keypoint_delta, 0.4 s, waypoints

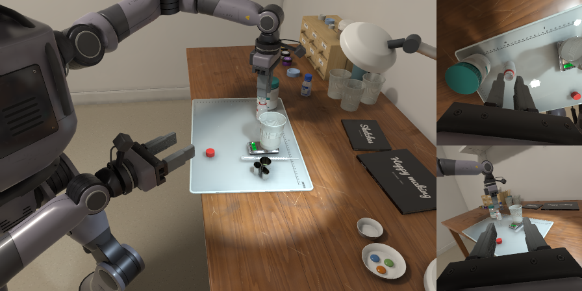R -80 457 608, 73 -1 68, 68 1 -73, 52. L 136 503 939, 1 100 1, -45 2 -89, 22. Camera 606, 0 60 80, 100 0 0

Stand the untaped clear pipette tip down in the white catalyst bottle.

R500500500499500500500500500 L483460470495502519533498481
